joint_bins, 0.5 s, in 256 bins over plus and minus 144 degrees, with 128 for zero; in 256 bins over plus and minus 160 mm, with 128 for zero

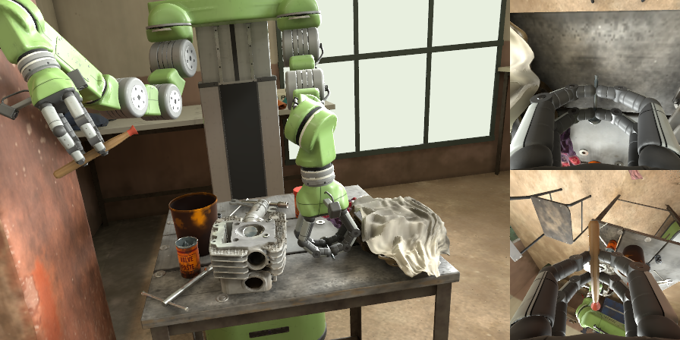R joints 22 49 41 39 103 -160 -125, 669 -311 260, 29 40 -87, -92 -13 -36, 7, tips 18 -12 146, 18 11 146, -18 11 146, -18 -12 145. L joints -12 49 33 9 31 -112 138, 675 92 11, 1 10 -100, -1 -100 -10, 0, tips 18 9 130, 18 -7 130, -18 -7 130, -18 8 130. Torso joints 508. Base. Camera 1329 -97 398, -95 9 -29, 12 99 -9

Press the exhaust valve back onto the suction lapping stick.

127 123 136 123 128 129 134 0 128 128 128 128 128 128 128 128 128 128 128 128 128 127 129 130 130 125 130 0 128 128 128 128 128 128 128 128 128 128 128 128 129 128 128 128
